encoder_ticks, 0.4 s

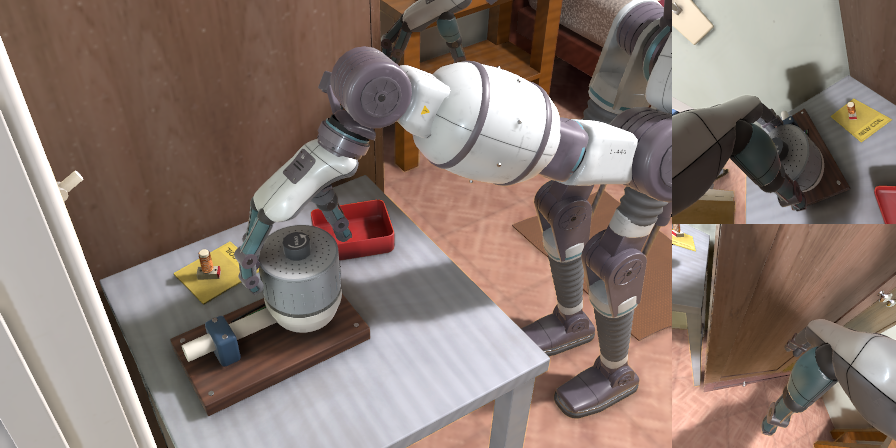R joints -5 33 -29 142 -13 -99 65, 359 -193 884, 0 0 -100, 89 -47 0, 119, tips 21 -14 152, 30 130 154, 6 130 155. L joints 36 16 -10 92 7 -84 19, 776 278 950, -1 2 -100, -98 -20 0, 119, tips 22 14 152, 30 -130 153, 6 -131 155. Torso joints 568. Base. Camera 951 1017 1659, -23 -72 -66, -94 35 -6
1991,2420,1717,3662,1898,921,2783,119,21,-14,152,30,130,154,6,130,155,2460,2229,1940,3095,2127,1091,2266,119,22,14,152,30,-130,153,6,-131,155,568,0,0,2048

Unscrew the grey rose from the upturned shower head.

1991,2420,1717,3661,1898,921,2782,119,21,-14,152,30,130,154,6,130,155,2501,2324,1921,3007,2536,1151,1795,119,22,14,152,30,-130,154,6,-131,155,568,0,0,2048
